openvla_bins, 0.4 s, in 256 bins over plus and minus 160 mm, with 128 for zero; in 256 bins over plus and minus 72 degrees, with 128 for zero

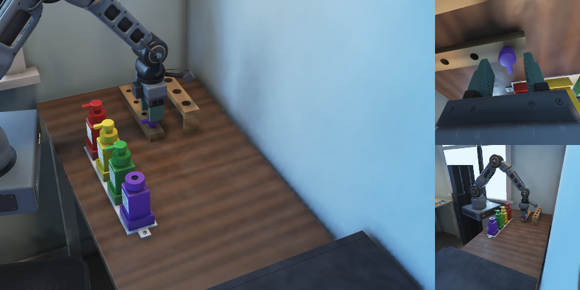R -175 -92 1544, -4 78 62, 44 57 -70, 48. Base. Camera 1728, 5 -79 -62

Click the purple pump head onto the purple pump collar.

127 140 137 128 127 127 129 128 128 128
